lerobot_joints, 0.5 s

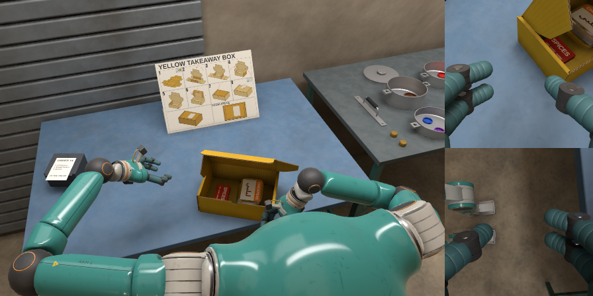R joints 48 42 -45 135 63 -87 84, 298 -30 74, 0 44 -90, 100 0 0, 46, tips 0 -32 145, 12 31 147, -12 31 146. L joints 41 82 -27 105 114 -45 47, 524 266 193, 43 -66 -62, -86 -51 -5, 46, tips 0 32 145, 12 -31 147, -12 -31 146. Torso joints 459. Base. Camera -307 228 1029, 72 -14 -68, -22 -98 -3
{"right_j1.pos": 48.3, "right_j2.pos": 42.1, "right_j3.pos": -44.7, "right_j4.pos": 134.9, "right_j5.pos": 63.2, "right_j6.pos": -87.3, "right_j7.pos": 83.7, "right_grip.pos": 37, "right_thumb_x.pos": 0.0, "right_thumb_y.pos": -32.4, "right_thumb_z.pos": 145.4, "right_index_x.pos": 11.5, "right_index_y.pos": 30.5, "right_index_z.pos": 146.5, "right_middle_x.pos": -11.5, "right_middle_y.pos": 31.3, "right_middle_z.pos": 146.5, "left_j1.pos": 40.9, "left_j2.pos": 82.5, "left_j3.pos": -26.7, "left_j4.pos": 105.0, "left_j5.pos": 113.8, "left_j6.pos": -45.2, "left_j7.pos": 47.0, "left_grip.pos": 37, "left_thumb_x.pos": 0.0, "left_thumb_y.pos": 32.2, "left_thumb_z.pos": 145.4, "left_index_x.pos": 11.5, "left_index_y.pos": -31.2, "left_index_z.pos": 146.7, "left_middle_x.pos": -11.5, "left_middle_y.pos": -30.9, "left_middle_z.pos": 146.3, "t1.pos": 458.8, "forward.pos": 0.0, "left.pos": 0.0, "turn_left.pos": 0.0}

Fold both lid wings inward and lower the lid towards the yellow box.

{"right_j1.pos": 48.8, "right_j2.pos": 37.6, "right_j3.pos": -48.5, "right_j4.pos": 128.7, "right_j5.pos": 58.7, "right_j6.pos": -85.3, "right_j7.pos": 82.3, "right_grip.pos": 37, "right_thumb_x.pos": 0.0, "right_thumb_y.pos": -32.4, "right_thumb_z.pos": 145.2, "right_index_x.pos": 11.5, "right_index_y.pos": 30.3, "right_index_z.pos": 146.2, "right_middle_x.pos": -11.5, "right_middle_y.pos": 31.2, "right_middle_z.pos": 146.4, "left_j1.pos": 40.8, "left_j2.pos": 82.4, "left_j3.pos": -26.6, "left_j4.pos": 105.0, "left_j5.pos": 113.8, "left_j6.pos": -45.1, "left_j7.pos": 46.9, "left_grip.pos": 37, "left_thumb_x.pos": 0.0, "left_thumb_y.pos": 32.5, "left_thumb_z.pos": 145.5, "left_index_x.pos": 11.5, "left_index_y.pos": -31.3, "left_index_z.pos": 146.7, "left_middle_x.pos": -11.5, "left_middle_y.pos": -30.6, "left_middle_z.pos": 146.3, "t1.pos": 458.8, "forward.pos": -0.1, "left.pos": 0.0, "turn_left.pos": 0.0}
